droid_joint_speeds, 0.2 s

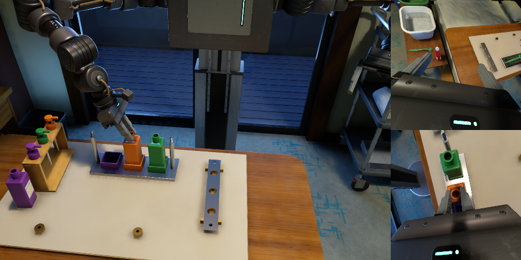R joints 93 51 -108 111 -53 10 -120, 480 -241 153, 0 44 -90, 100 0 0, 21. L joints 58 93 -45 129 -49 -1 -75, 480 428 347, 69 -34 -64, -42 -91 3, 110. Torso joints 784. Base. Camera 1289 56 820, -79 -9 -61, -12 99 1

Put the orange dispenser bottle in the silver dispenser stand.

[0.00, 0.00, 0.00, 0.00, 0.00, 0.00, 0.00, 0.88, 0.00, 0.00, 0.00, 0.00, 0.00, 0.00, 0.00, 0.00, 0.000, 0.000, 0.000, 0.00]
